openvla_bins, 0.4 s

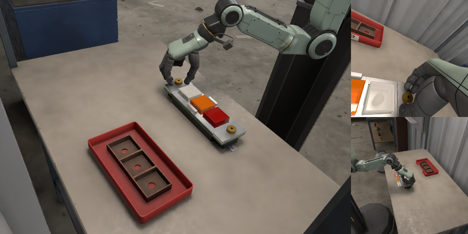R 12 -126 957, -10 75 66, -99 -1 -14, 34, tips 19 29 149, 31 83 150, 9 83 150, -13 49 80. Base. Camera 597, 10 -75 -65

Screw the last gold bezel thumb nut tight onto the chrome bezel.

128 128 128 136 66 74 76 128 128 128 128 128 128 128 128 128 128 128 128 128 128 128
